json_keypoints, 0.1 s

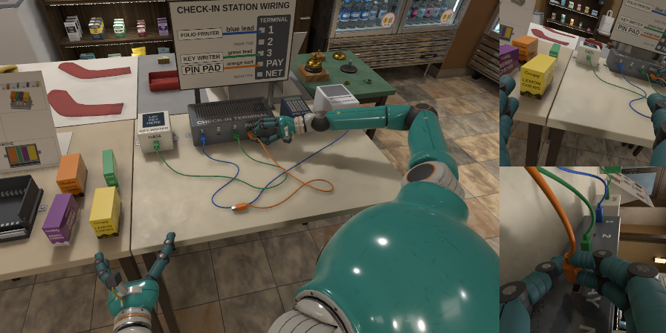R 650 -218 57, 69 68 -27, 16 22 96, 6, tips 0 -25 150, 12 -4 137, -12 0 140. L 432 331 138, 87 -48 -11, -45 -87 21, 126, tips 0 75 145, 12 -74 147, -12 -74 147. Base. Camera 7 422 721, 53 -52 -67, -68 -73 3
{"right": {"points": [567.4, -299.0, 89.3, 647.4, -220.7, 44.2, 651.7, -214.9, 69.4], "thumb": [0.0, -24.9, 149.9], "index": [11.5, -3.6, 136.6], "middle": [-11.5, 0.3, 140.4]}, "left": {"points": [328.1, 388.4, 151.5, 399.3, 267.4, 153.8, 465.6, 393.9, 123.2], "thumb": [0.0, 75.1, 145.4], "index": [11.5, -74.1, 146.5], "middle": [-11.5, -74.1, 146.5]}, "base": [0.0, 0.0, 0.000]}

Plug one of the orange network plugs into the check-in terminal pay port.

{"right": {"points": [559.0, -294.6, 87.4, 640.3, -216.4, 45.2, 643.5, -211.9, 64.4], "thumb": [0.0, -9.9, 145.2], "index": [11.5, -7.6, 134.6], "middle": [-11.5, -6.7, 136.4]}, "left": {"points": [328.9, 388.3, 151.7, 400.2, 267.2, 153.8, 466.4, 393.8, 123.3]}}
